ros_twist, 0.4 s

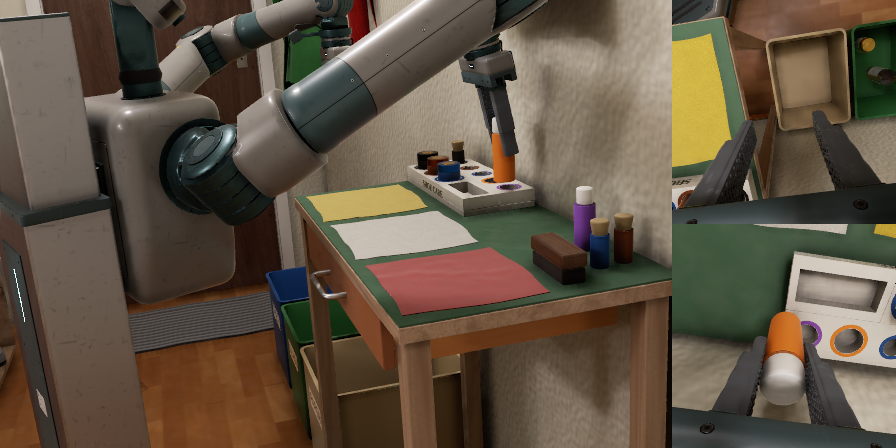R 614 -207 896, 18 -8 -98, 37 93 -1, 37. L 571 231 907, 0 0 -100, 36 93 0, 60. Base. Camera -380 -1206 1176, 51 81 -27, 83 -55 -9

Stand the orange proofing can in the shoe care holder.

right_twist: {linear: {x: 0.045, y: 0.075, z: 0.003}, angular: {x: -0.01, y: 0.01, z: 0.00}}
right_gripper: {position: 0.029}
left_twist: {linear: {x: 0.000, y: 0.003, z: -0.001}, angular: {x: 0.00, y: 0.00, z: 0.00}}
left_gripper: {position: 0.060}
cmd_vel: {linear: {x: -0.001, y: 0.000}, angular: {z: -0.002}}
